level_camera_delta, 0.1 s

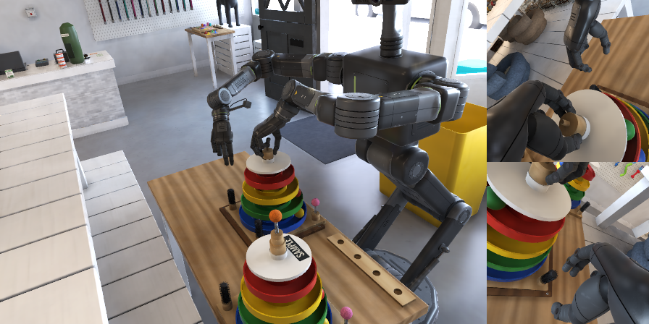R -118 641 1218, 0 100 0, 3 0 -100, 49, tips 15 15 124, 23 79 125, 6 79 125, -10 41 66, -21 39 60. L 22 572 1106, 1 100 -1, 100 -1 -8, 26, tips 16 -25 124, 23 -66 125, 6 -66 125, -10 -40 63, -21 -39 57. Base. Camera 845, -5 48 88, 99 10 0

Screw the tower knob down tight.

R500500500500500500499t500500500i500500500m500500500r500500500l500500500 L501500500500551501485t504463484i498521492m499520491r500500497l501499498 B500500500
